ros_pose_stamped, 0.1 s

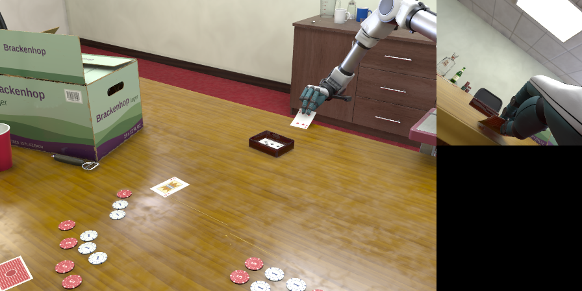R 257 -644 35, 82 -1 -57, 57 -1 82, 0, tips 15 39 125, 25 51 126, 7 53 126, -10 40 66. Camera 1615 64 637, -69 -57 -44, -63 78 -1
pose: {position: {x: 0.2572, y: -0.6436, z: 0.0347}, orientation: {x: 0.631, y: 0.624, z: 0.324, w: 0.328}}
gripper: {position: 0.0000}
thumb: {thumb_x: 0.0150, thumb_y: 0.0387, thumb_z: 0.1254}
index: {index_x: 0.0245, index_y: 0.0511, index_z: 0.1259}
middle: {middle_x: 0.0066, middle_y: 0.0529, middle_z: 0.1264}
ring: {ring_x: -0.0100, ring_y: 0.0398, ring_z: 0.0663}

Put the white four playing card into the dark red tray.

pose: {position: {x: 0.2582, y: -0.6441, z: 0.0390}, orientation: {x: 0.631, y: 0.624, z: 0.324, w: 0.329}}
thumb: {thumb_x: 0.0149, thumb_y: 0.0460, thumb_z: 0.1245}
index: {index_x: 0.0238, index_y: 0.0468, index_z: 0.1250}
middle: {middle_x: 0.0065, middle_y: 0.0471, middle_z: 0.1254}
ring: {ring_x: -0.0100, ring_y: 0.0398, ring_z: 0.0664}
